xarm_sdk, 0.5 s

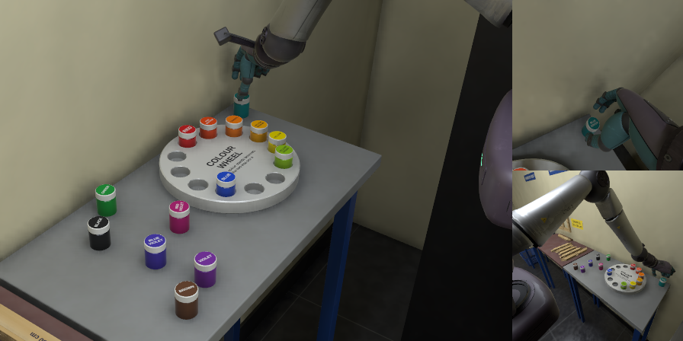R 658 -299 942, 30 -9 -95, 44 -87 22, 50, tips 15 15 124, 24 79 126, 6 79 125, -10 40 65, -21 39 59. Camera 165 907 1612, 29 -78 -56, -92 -38 5
arm.set_servo_cartesian([658.3, -298.5, 942.4, 167.0, -12.7, 29.4])
arm.set_gripper_position(438)
arm.move_thumb(15.2, 14.6, 124.2)
arm.move_index(23.8, 78.9, 125.7)
arm.move_middle(6.4, 79.4, 125.0)
arm.move_ring(-9.8, 39.9, 65.1)
arm.move_little(-21.4, 39.3, 59.3)

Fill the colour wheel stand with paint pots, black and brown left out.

arm.set_servo_cartesian([658.1, -307.4, 936.0, 166.9, -12.7, 29.6])
arm.set_gripper_position(442)
arm.move_thumb(15.0, 14.6, 124.2)
arm.move_index(23.8, 78.4, 125.7)
arm.move_middle(6.4, 79.4, 124.9)
arm.move_ring(-9.8, 40.0, 66.1)
arm.move_little(-21.7, 39.8, 58.7)
